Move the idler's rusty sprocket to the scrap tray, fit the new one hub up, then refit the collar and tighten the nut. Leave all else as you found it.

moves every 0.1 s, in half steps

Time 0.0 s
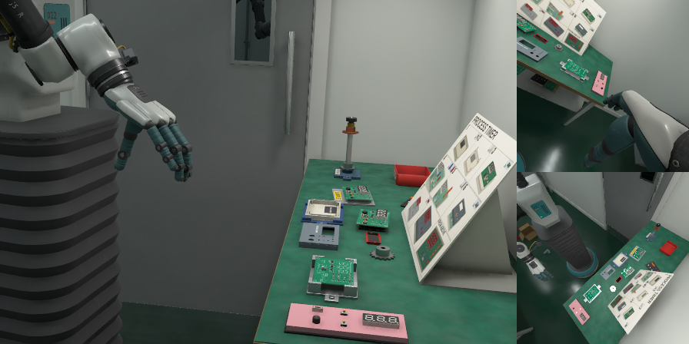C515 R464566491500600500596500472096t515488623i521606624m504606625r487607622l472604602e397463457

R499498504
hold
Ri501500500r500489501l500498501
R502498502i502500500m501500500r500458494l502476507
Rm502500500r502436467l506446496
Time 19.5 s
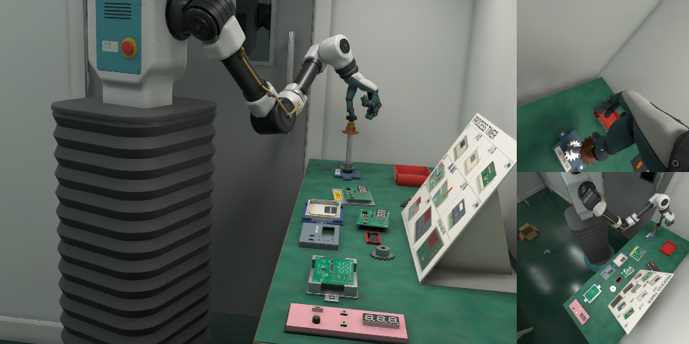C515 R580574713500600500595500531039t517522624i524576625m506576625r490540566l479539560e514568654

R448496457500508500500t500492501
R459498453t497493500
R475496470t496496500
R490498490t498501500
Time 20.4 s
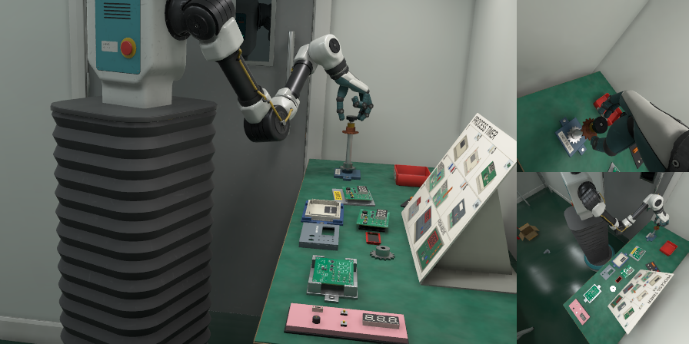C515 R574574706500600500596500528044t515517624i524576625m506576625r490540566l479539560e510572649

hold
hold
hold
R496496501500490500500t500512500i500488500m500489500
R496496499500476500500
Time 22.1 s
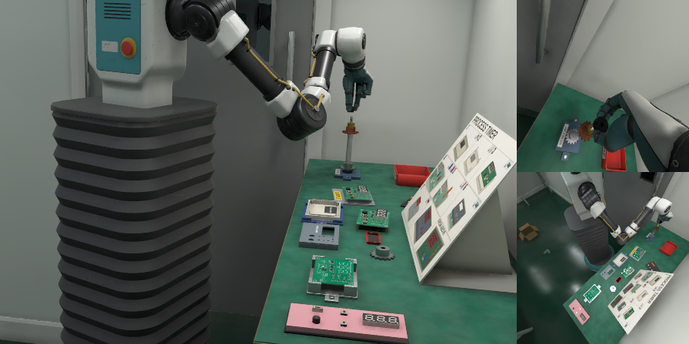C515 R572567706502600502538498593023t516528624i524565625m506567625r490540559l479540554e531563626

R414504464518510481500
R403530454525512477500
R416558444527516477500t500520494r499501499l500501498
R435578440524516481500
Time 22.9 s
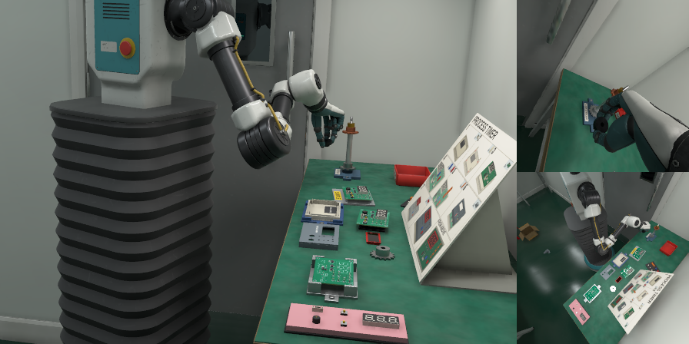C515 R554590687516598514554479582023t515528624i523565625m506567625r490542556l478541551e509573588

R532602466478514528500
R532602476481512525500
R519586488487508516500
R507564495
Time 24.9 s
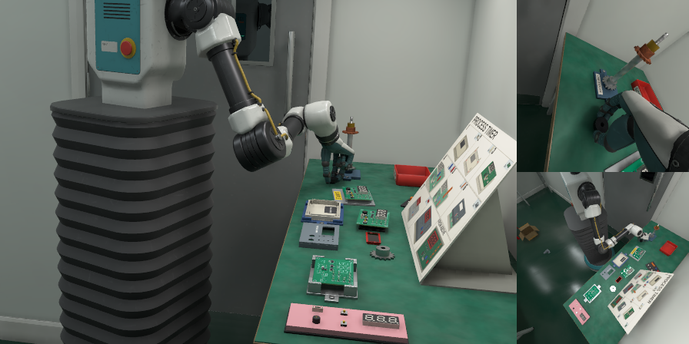C515 R560616681500600500562500578023t515528624i524565625m506567625r490542556l478541551e506576592

R498488502t500499500i500501500m500501500r500499500
R498480502t500497500i500504500m500504500r500499500
R500470502t500497500i500504500m500504500
R498456502
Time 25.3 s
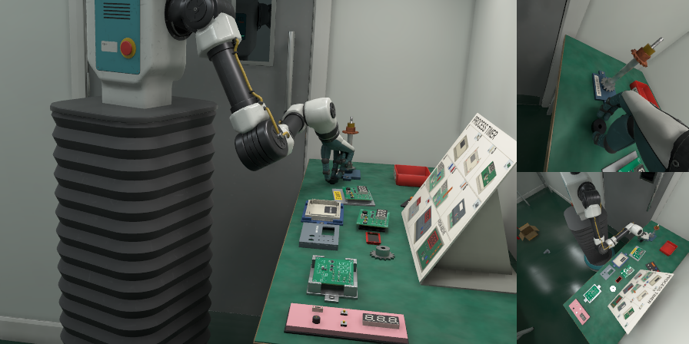C515 R560613681500600500562500578029t515524624i524568625m506570625r490542556l478541551e508575591

R493430505506500493500t500498500i500503500m500501500r500499502l500499502
R484408509511500486500r500499506l500498505
R474394519517500477500
R465388530522500474500
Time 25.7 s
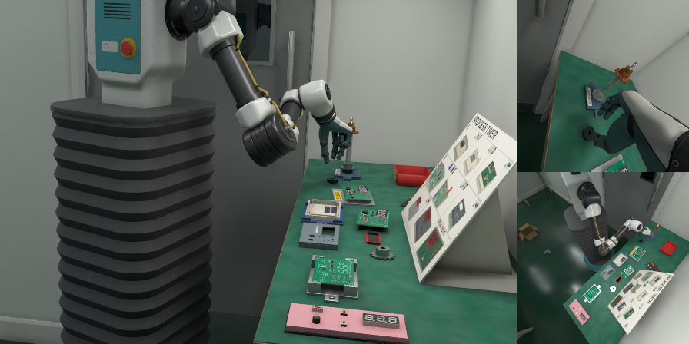C515 R558598682508599506562490578033t515523624i524571625m506571625r490541561l478539555e511571587

R464390544524500474500r500500502l501499503
R475396554521500480500r500500502
R498404567507500493500r500500502l501499502
R525412575494500509500r500500502l500500502
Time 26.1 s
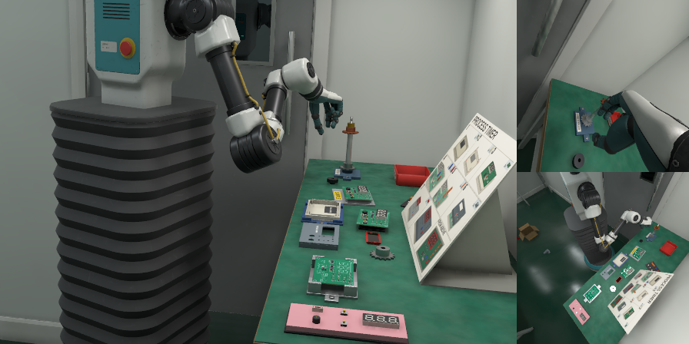C515 R553580690521596519560473575033t515523624i524571625m506571625r490541563l479538557e505579600

R558426575481500523500r500500502
R582448568476500528500
R593476554476500526500r500500501
R586502538481500521500
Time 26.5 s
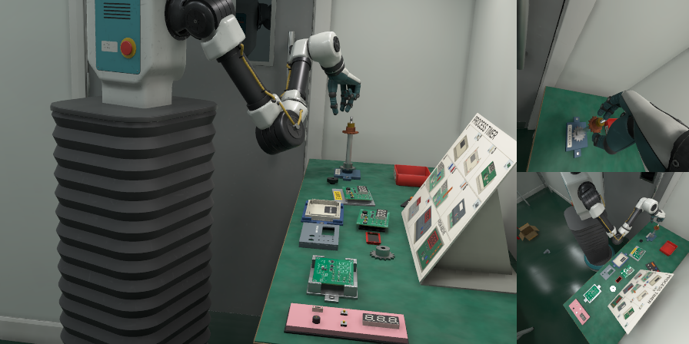C515 R567569704505600505562493578033t515523624i524571625m506571625r490541565l478539559e520572628

R555526520489500512500
R523538507
R500540500
R496534499
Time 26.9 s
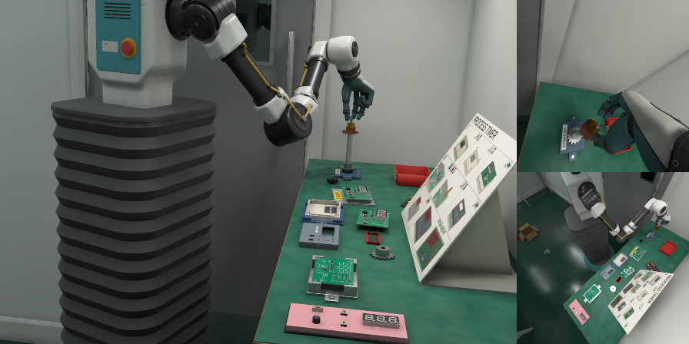C515 R574575707499600500562500578033t515523624i524571625m506571625r490540566l478539559e522570632

R496526501500500498500
R498518502
R498510500
hold
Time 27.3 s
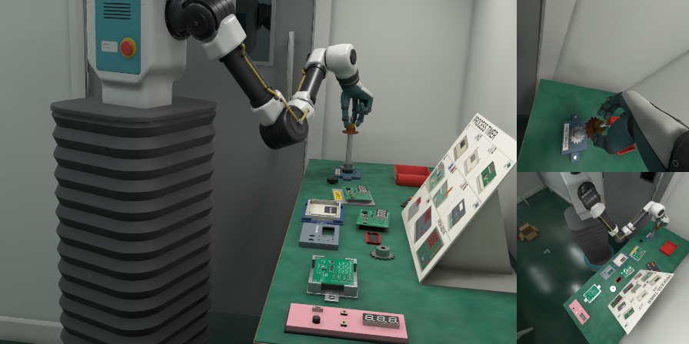C515 R574579707500600500562500578033t515523624i524571625m506571625r490540566l478539559e521571631

hold
hold
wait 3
R496494499
hold
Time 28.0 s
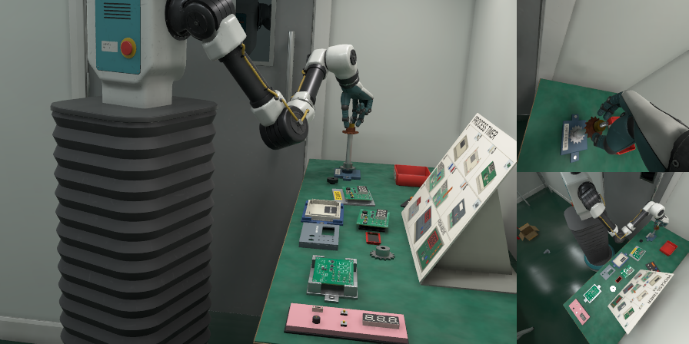C515 R574579707500600500562500578033t515523624i524571625m506571625r490540566l478539559e521571631

hold
hold
Rt500505500i500495500m500495500
Rt500511500i500489500m500489500
Rt500511500i500489500m500489500
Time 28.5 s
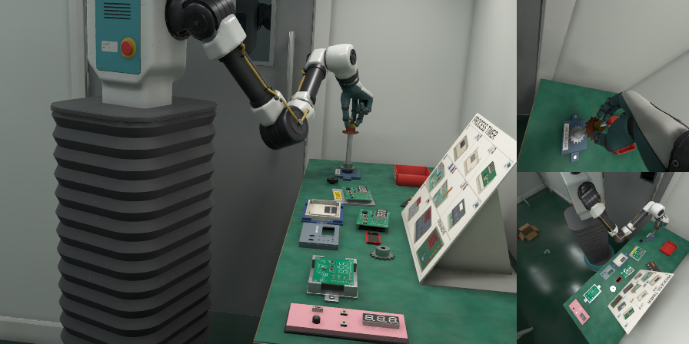C515 R574579707500600500562500578020t515529624i524564625m506564625r490540566l478539559e521571631

Rt500503499i500498499m500499499
Rt501507498i499499499m500499499r500500498l501501498
R498498500t501512496i499498498m500497497r500500497
R498496500t501511497i499497499m500496499l501501497
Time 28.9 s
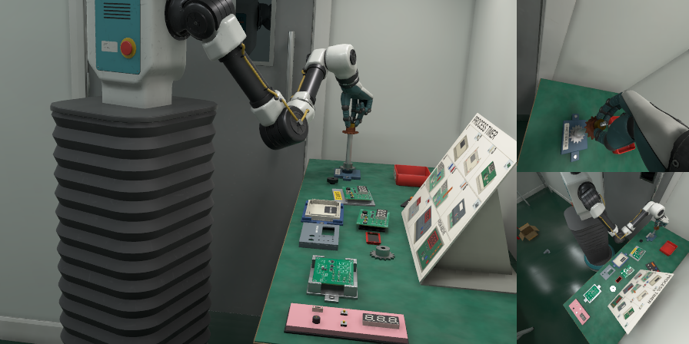C515 R574579706500600500562500578016t515531624i523562624m506563624r490541564l479539558e521571630

R498490500t501511497i500497499m500497499r500500497
R498480502m500497499r500500497l500500498
R500468502t501511497i500495499m500495498l500500498
R500458502r500500497l500500498
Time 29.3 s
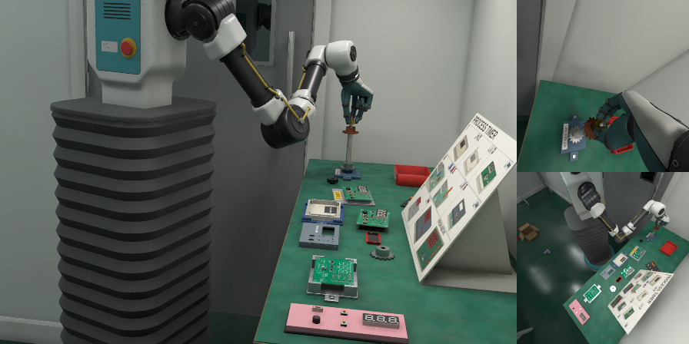C515 R574576706500600500562500578014t516533623i524561624m506562624r490540561l479540555e521571631

R498448502l500501498
R501442496500500498500t500510497i499497499r500501497l500501498
R517446477506500491500t500511497i499496499l500501498
R536462454512500482500t500507498i499498499m500497499r500501498l500501498
